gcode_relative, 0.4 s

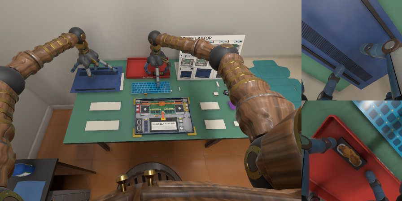R 826 -192 30, -2 -9 -100, 16 98 -10, 99, tips 0 -57 179, 144 0 159, 0 62 179, -145 0 159. L 854 258 78, 0 1 -100, -99 14 0, 54, tips 0 37 179, 146 0 157, 0 -37 178, -146 0 157. Base. Head -10 58. Camera 108 -12 816, 52 -9 -85, -17 -98 0

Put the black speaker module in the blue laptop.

T1 G91 G1 X-30.4 Y4.4 Z43.4 A1.0 B0.1 C-1.5 S94.7
T1 M100 (middle) 0.0 -5.3 0.1
T2 G91 G1 X0.0 Y0.0 Z0.0 A0.0 B0.0 C0.0 S54.8
